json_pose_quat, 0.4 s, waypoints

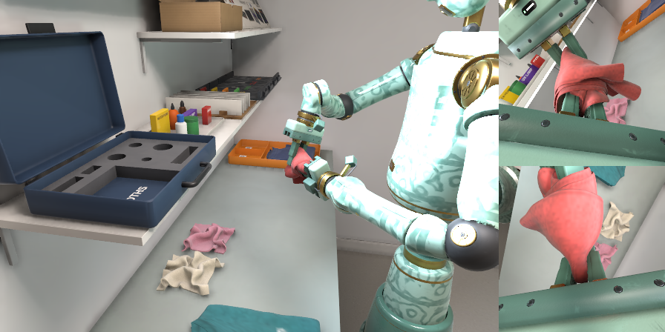R 428 33 1216, 24 20 -95, 75 57 32, 14. L 402 70 1216, 60 -80 -2, -35 -24 -91, 9. Base. Camera 348 1017 1606, 20 -90 -38, -98 -22 0
{"right": {"position": [0.428, 0.033, 1.216], "rotation": [0.066, 0.437, 0.885, 0.147], "gripper": 0.014}, "left": {"position": [0.402, 0.070, 1.216], "rotation": [0.075, -0.368, 0.613, -0.695], "gripper": 0.009}, "base": [0.000, 0.000, 0.000]}

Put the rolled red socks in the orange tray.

{"right": {"position": [0.429, 0.032, 1.216], "rotation": [0.068, 0.434, 0.887, 0.142], "gripper": 0.010}, "left": {"position": [0.399, 0.073, 1.216], "rotation": [0.076, -0.370, 0.612, -0.695], "gripper": 0.010}}
